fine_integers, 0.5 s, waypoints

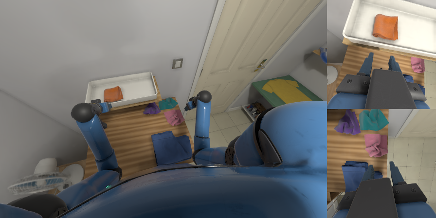R 486 -320 1073, 33 5 -94, 17 -99 1, 47. L 532 220 1223, 65 0 -76, 0 -100 0, 46. Base. Camera 99 -18 1750, 53 -14 -84, -26 -97 0
48637,-32030,107290,-30608,-2664,-5344,4651,53239,22034,122320,29422,2,10942,4603,0,0,0

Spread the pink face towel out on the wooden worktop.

48604,-32055,107305,-30597,-2665,-5350,4651,53196,22011,122346,29429,6,10950,4603,543,-12267,1
